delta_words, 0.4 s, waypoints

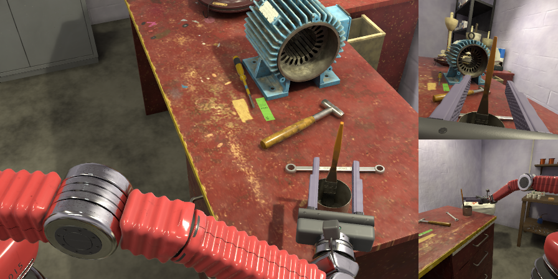R 218 700 654, 19 -9 98, 98 -2 -19, 63. Camera 834, -3 69 73, 100 4 0

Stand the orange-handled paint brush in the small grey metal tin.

R left 12 up 38 near 58 tipaway 0 open 58
